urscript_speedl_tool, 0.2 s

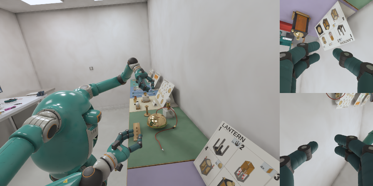R -54 345 473, 54 1 84, -84 -1 54, 28, tips 0 -23 146, 12 22 147, -12 22 147. L 43 211 753, 42 66 -63, 83 -1 55, 22, tips 0 20 146, 12 -19 146, -12 -19 147. Base. Camera 643, -3 30 95, 100 10 0

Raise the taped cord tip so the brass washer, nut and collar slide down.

speedl(in_tool([0.000, 0.000, 0.000, 0.00, 0.00, 0.00]), a=5) # right
rq_move(198) # right
set_thumb([0.000, 0.000, 0.000]) # right
set_index([0.000, 0.000, 0.000]) # right
set_middle([0.000, 0.000, 0.000]) # right
speedl(in_tool([0.140, -0.001, 0.181, 0.04, 0.48, 0.13]), a=5) # left
rq_move(211) # left
set_thumb([0.000, 0.000, 0.000]) # left
set_index([0.000, 0.000, 0.000]) # left
set_middle([0.000, 0.000, 0.000]) # left
set_base([0.000, 0.000, 0.00])
